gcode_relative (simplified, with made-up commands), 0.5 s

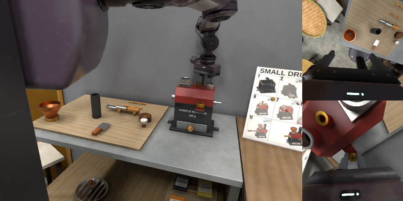R 587 -444 146, 0 -1 -100, 72 70 -1, 25. L 458 213 354, 0 0 -100, 0 -100 0, 110. Base. Camera -336 -255 439, 93 5 -36, 6 -100 2

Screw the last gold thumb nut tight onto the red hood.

T1 G91 G1 X0.6 Y-1.1 Z0.4 A0.1 B-0.3 C-8.4 S19.5
T2 G91 G1 X1.2 Y-1.2 Z-0.3
